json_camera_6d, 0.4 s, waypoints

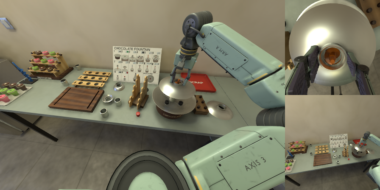R 195 -79 510, 4 66 75, 84 39 -38, 53. Base. Camera 550, 0 -70 -71
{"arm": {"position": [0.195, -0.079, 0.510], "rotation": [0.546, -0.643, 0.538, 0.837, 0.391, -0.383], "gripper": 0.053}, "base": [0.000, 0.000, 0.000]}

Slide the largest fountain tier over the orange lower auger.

{"arm": {"position": [0.194, -0.059, 0.528], "rotation": [0.545, -0.643, 0.538, 0.837, 0.390, -0.383], "gripper": 0.045}, "base": [0.000, 0.000, 0.000]}
